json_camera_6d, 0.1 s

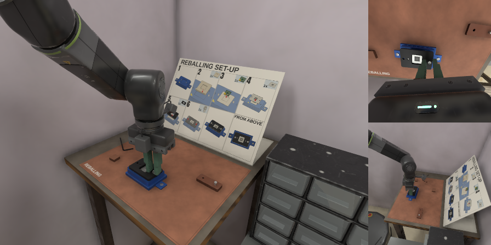R -82 122 563, 0 90 43, 89 20 -42, 16. Base. Camera 402, 0 -90 -44
{"arm": {"position": [-0.082, 0.122, 0.563], "rotation": [0.463, -0.385, 0.798, 0.886, 0.202, -0.417], "gripper": 0.016}, "base": [0.000, 0.000, 0.000]}

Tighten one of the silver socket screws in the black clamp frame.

{"arm": {"position": [-0.082, 0.123, 0.563], "rotation": [0.372, -0.400, 0.837, 0.928, 0.163, -0.335], "gripper": 0.000}, "base": [0.000, 0.000, 0.000]}
